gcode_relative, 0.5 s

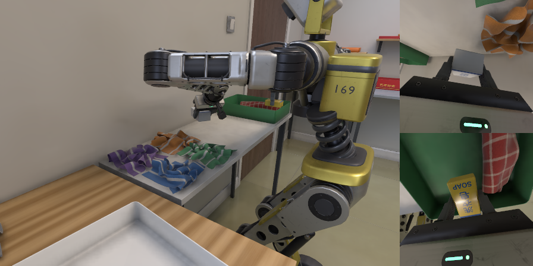R 337 -530 88, 0 0 -100, 4 -100 0, 49. L 448 0 117, 60 -37 -71, 53 85 0, 55. Base. Camera -150 805 413, 57 -75 -35, -79 -61 1

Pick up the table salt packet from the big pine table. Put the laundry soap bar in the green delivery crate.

T1 G91 G1 X-1.7 Y-2.8 Z-41.1 A0.0 B0.0 C0.0 S40.1
T2 G91 G1 X-29.6 Y-62.8 Z-10.6 A-0.1 B-0.1 C-13.4 S45.0
